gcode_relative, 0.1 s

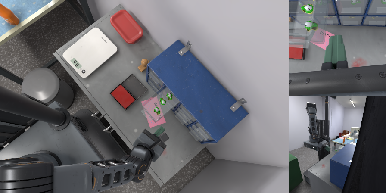R 232 428 35, -17 79 -59, 98 20 0, 0. Camera 241 346 903, -16 14 -98, 65 76 0

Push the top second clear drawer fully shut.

G91 G1 X-17.4 Y-12.1 Z0.3 A-0.3 B-0.1 C1.6 S0.3
